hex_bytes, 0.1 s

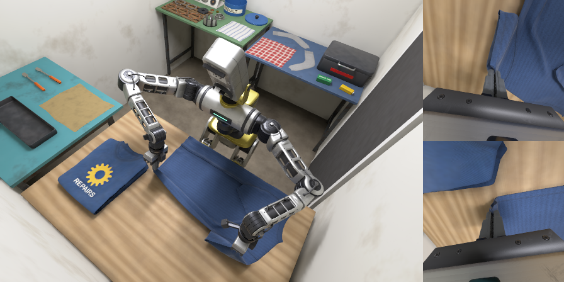R -194 978 556, -12 98 -18, 54 22 81, 4. L 179 937 190, -10 98 -15, 55 18 82, 2. Base. Camera 1841, 7 80 60, 100 -8 0

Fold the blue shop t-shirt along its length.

80482A7CF82B80E7FCF1D80483C7998307FA800F3E800800800
